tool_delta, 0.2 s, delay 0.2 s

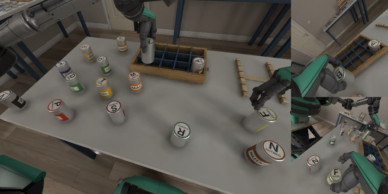R 339 310 188, -8 96 -27, -96 -1 28, 74, tips 15 2 124, 24 91 126, 6 92 125, -10 41 66, -21 39 60. L -5 250 431, -1 100 1, -36 0 -93, 43, tips 15 -16 124, 24 -74 126, 7 -75 125, -10 -43 56, -22 -42 51. Base. Head 17 43. Camera 1244, -4 79 61, 100 5 0

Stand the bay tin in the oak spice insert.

R500500500500500500501t500499500i500500500m500500500r500500500l500500500 L591448497500501536485t501485498i499508499m500508498r500501500l500500500 B500500500 E499499
